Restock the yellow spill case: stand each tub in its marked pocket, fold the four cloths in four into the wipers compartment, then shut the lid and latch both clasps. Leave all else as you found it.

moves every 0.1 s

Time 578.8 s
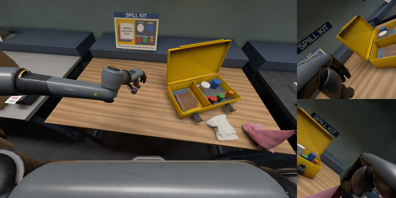C555 R678616282508574566508433574000t515539624i523546623m506546624r486543556e590614220 L490605347514597522449526418023t517473624i525433625m506434624r487460567e391537284 E500555

R499497501500501500500e498505529
R499493503e499502513 L499500500
R498488506 L497499500500499499500
R498484508500501500500 L496499499501499498500
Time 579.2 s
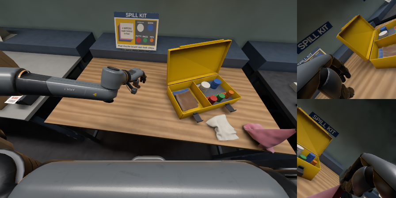C555 R678615283509574566509433574000t515539624i523546623m506546624r486543556e589615228 L490605347514597522449526418023t517473624i525433625m506434624r487460567e391537284 E500555

R497478511501501500500 L496500499501499497500
R496474513501501500500 L496501500500498497500
R496469516501502500500 L495500501500498497500
R496466517502502499500 L494500500501498497500
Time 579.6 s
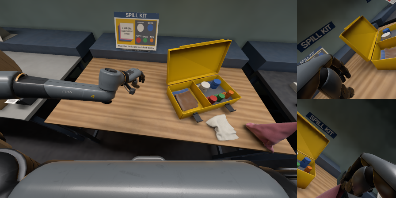C555 R676603289510573567511432573000t515539624i523546623m506546624r486543556e590615230 L488605347517596523453529417023t517473624i525433625m506434624r487460567e389538282 E500555

R495465517502502499500 L493499499501498496500
R494464518502503500500e505497512 L493499499501498496500
R494464519e507496513 L492500499501497495500
R495464519501502500500e509495512 L492500500501497494500
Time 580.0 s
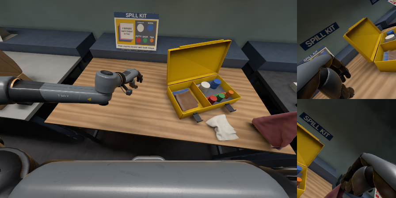C555 R674587297512572568513430571000t515539624i523546623m506546624r486543556e593614235 L485605347522594525458533415023t517473624i525433625m506434624r487460567e386541278 E500555

R494465519501502499500 L491499500502497494500
R492465518501502499500 L490500499502496494500
R490465519501502500500 L489500499501496494500
R490465520501502500500 L489499499501496493500
